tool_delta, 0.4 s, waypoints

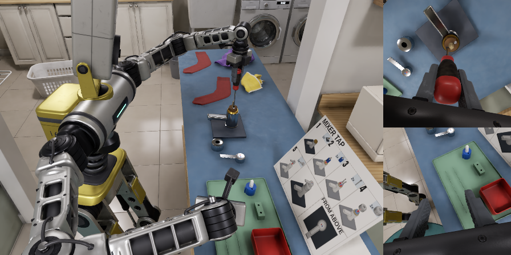R 75 607 454, 13 71 69, 98 -1 -18, 55. L 199 598 1119, -1 100 0, 74 0 68, 29. Base. Camera 882, 0 62 79, 100 0 0

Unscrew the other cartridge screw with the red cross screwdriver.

R500500501500500500500 L500500501500500485490
